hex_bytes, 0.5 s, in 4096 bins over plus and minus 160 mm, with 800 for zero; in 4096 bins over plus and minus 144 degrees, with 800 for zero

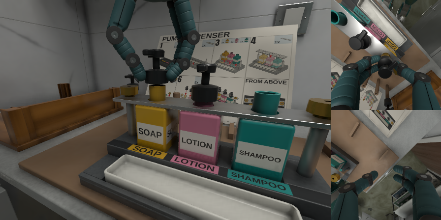R 310 -20 235, 0 100 1, 94 0 35, 33, tips 0 -26 145, 12 24 146, -12 24 147. L -14 10 218, 1 100 0, -96 1 -27, 25, tips 0 22 145, 12 -20 146, -12 -21 146. Base. Head 4 17. Camera 166, 0 30 95, 100 0 0

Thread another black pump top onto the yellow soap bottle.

800800800800800800BCA8008008008008008008008008008047CE8427A87FE7F5EC88007F27FF800800800800800800800800800800800
